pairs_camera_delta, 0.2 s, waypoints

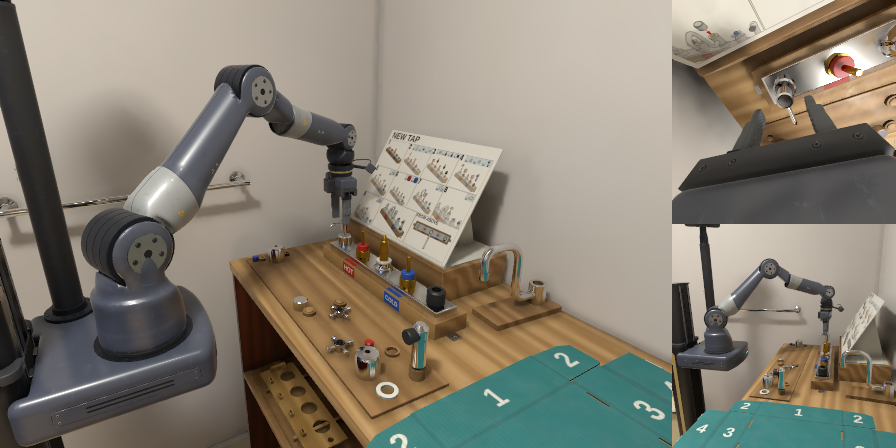R 14 -20 1176, 1 94 34, 41 30 -86, 59. Base. Camera 510, -1 -94 -34

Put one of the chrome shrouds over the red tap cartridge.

position x=-23 y=-4 z=-4 rotation rx=+0.3 ry=+14.9 rz=+5.3 | base forward=+0 left=+0 turn_left=+0.0
